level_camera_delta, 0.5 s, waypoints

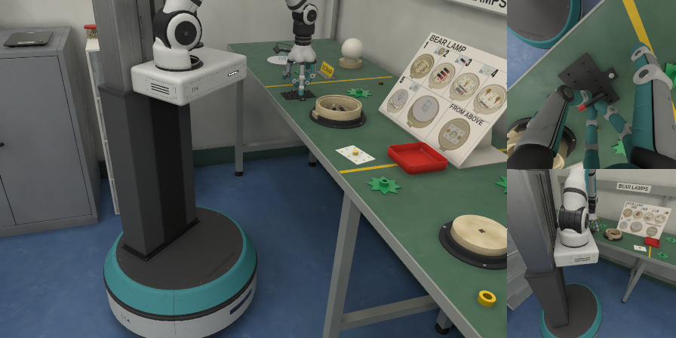R 184 539 1545, 0 100 1, 96 0 26, 10, tips 0 -13 145, 90 -29 145, 7 11 144, -7 11 145, -91 -30 144. Base. Camera 1387, 1 51 86, 100 -2 0

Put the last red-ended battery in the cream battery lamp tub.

R554448408509501472490t500517489i499501501m497490494r506484490l502501501 B500500500
